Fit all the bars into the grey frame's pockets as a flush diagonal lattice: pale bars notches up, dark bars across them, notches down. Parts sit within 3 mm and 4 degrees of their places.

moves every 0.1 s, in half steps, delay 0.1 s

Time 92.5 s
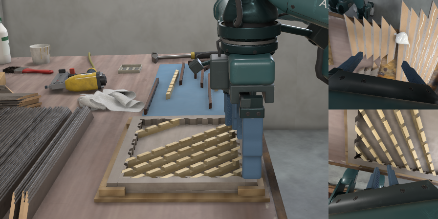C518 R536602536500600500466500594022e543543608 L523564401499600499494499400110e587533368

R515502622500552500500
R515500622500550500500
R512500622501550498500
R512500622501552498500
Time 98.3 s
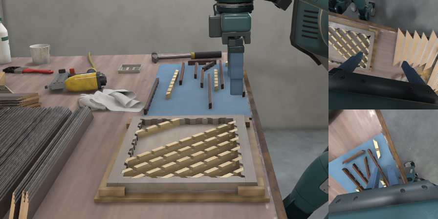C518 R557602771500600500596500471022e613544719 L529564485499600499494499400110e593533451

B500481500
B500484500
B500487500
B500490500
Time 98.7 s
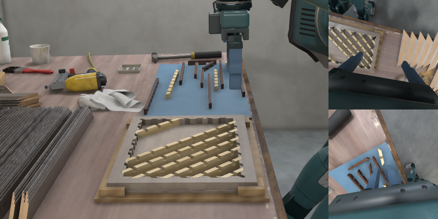C518 R558602779500600500596500471022e614544729 L530564494499600499494499400110e593533461

B500494500
hold
hold
R501508498
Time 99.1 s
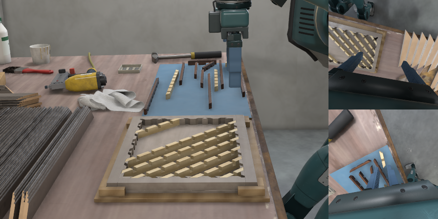C518 R558602781500600500596500471022e614544730 L530564495499600499494499400110e593533462

R503520500
R504530498
R502532497
R503528500
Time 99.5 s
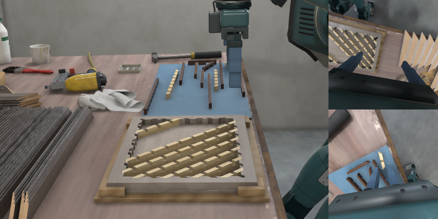C518 R558607780500600500596500471022e614544730 L530564495499600499494499400110e593533462

R502524501
R500520500
R500514500
R498508499
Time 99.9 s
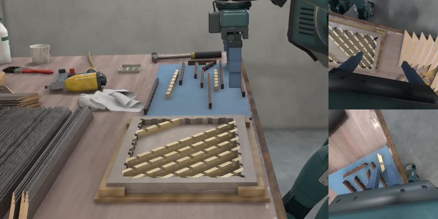C518 R559611780500600500596500471022e614545730 L530564495499600499494499400110e593533462

R498504499
R500502500
hold
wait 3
R496506502
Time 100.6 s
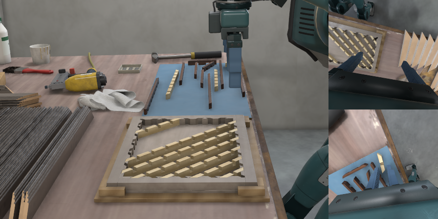C518 R559612780500600500596500471022e614545730 L530564495499600499494499400110e593533462

R494514505
R494522505498502499500
R496530502
R497534500
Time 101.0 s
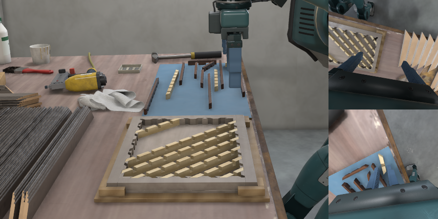C518 R558615781500600500595500470022e611545730 L530564495499600499494499400110e593533462

R500532500
R500524500
R500514500
R500506500
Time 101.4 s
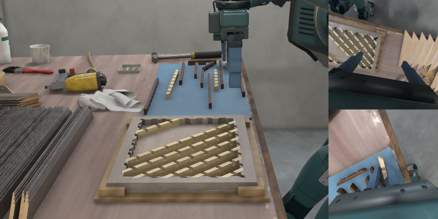C518 R557622781501600499595499470022e608546730 L530564495499600499494499400110e593533462

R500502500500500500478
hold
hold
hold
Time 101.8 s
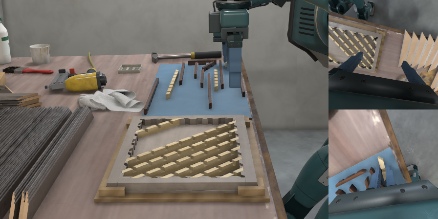C518 R557623781501600500595499470012e608546730 L530564495499600499494499400110e593533462

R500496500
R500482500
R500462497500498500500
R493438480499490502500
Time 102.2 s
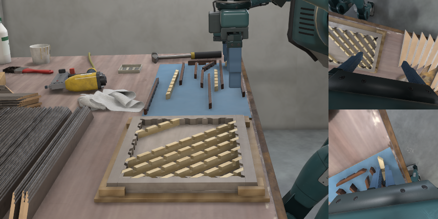C518 R557620781501600500595499470011e610545730 L530564495499600499494499400110e593533462

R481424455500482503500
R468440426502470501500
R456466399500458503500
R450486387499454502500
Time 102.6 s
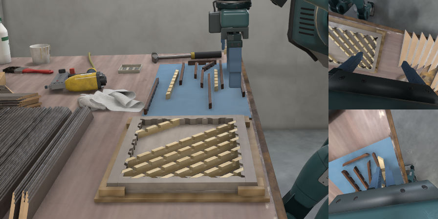C518 R553607772499600500599501484012e616544730 L530564495499600499494499400110e593533462

R450496384499452502500
R451502382498452503500
R451502382498452503500
R448502383498452503500
